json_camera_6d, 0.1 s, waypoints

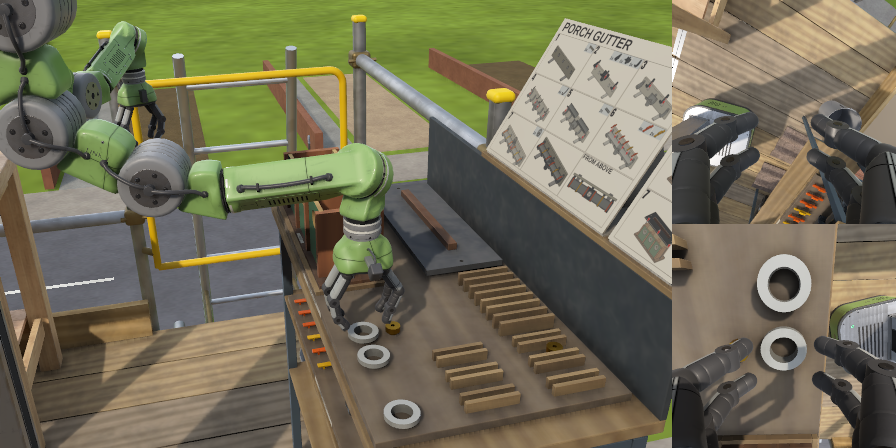R 45 149 1131, 2 90 43, -97 12 -21, 54, tips 19 -35 147, 18 35 147, -18 35 146, -18 -35 146. L -512 -230 1796, 2 90 43, 75 -30 59, 46, tips 18 31 146, 18 -31 147, -18 -31 147, -18 31 147. Base. Camera 685, -2 -90 -43
{"right": {"position": [0.045, 0.149, 1.131], "rotation": [0.238, 0.414, -0.879, -0.971, 0.122, -0.206], "gripper": 0.054, "thumb": [0.019, -0.035, 0.147], "index": [0.018, 0.035, 0.147], "middle": [-0.018, 0.035, 0.146], "ring": [-0.018, -0.035, 0.146]}, "left": {"position": [-0.512, -0.230, 1.796], "rotation": [-0.660, -0.309, 0.685, 0.751, -0.300, 0.588], "gripper": 0.046, "thumb": [0.018, 0.031, 0.146], "index": [0.018, -0.031, 0.147], "middle": [-0.018, -0.031, 0.147], "ring": [-0.018, 0.031, 0.147]}, "base": [0.000, 0.000, 0.000]}

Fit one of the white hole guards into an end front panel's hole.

{"right": {"position": [0.046, 0.167, 1.140], "rotation": [0.233, 0.416, -0.879, -0.972, 0.122, -0.200], "gripper": 0.055, "thumb": [0.019, -0.035, 0.147], "index": [0.018, 0.035, 0.147], "middle": [-0.018, 0.035, 0.146], "ring": [-0.018, -0.034, 0.146]}, "left": {"position": [-0.512, -0.229, 1.797], "rotation": [-0.656, -0.308, 0.689, 0.754, -0.297, 0.586], "gripper": 0.046, "thumb": [0.018, 0.032, 0.147], "index": [0.018, -0.031, 0.147], "middle": [-0.018, -0.031, 0.147], "ring": [-0.018, 0.031, 0.147]}, "base": [0.000, 0.000, 0.000]}
